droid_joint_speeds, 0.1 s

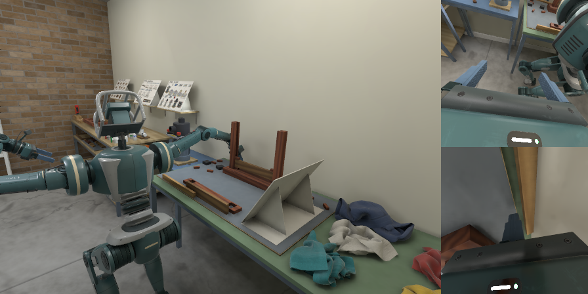R joints -4 113 -76 42 -39 61 113, 19 -869 48, -39 -28 -87, 2 -95 30, 0. L joints 95 83 -73 106 150 -83 -61, 362 258 213, -3 -86 -51, -100 4 0, 110. Torso joints 166. Base. Camera -1095 389 620, 71 -65 -26, -67 -74 3

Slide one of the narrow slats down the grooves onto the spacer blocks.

[-0.25, 0.16, -0.09, 0.50, -0.15, -1.06, 0.76, 1.00, 0.00, -0.01, 0.00, 0.00, 0.00, 0.00, 0.00, 0.00, 0.000, 0.000, 0.000, 0.00]
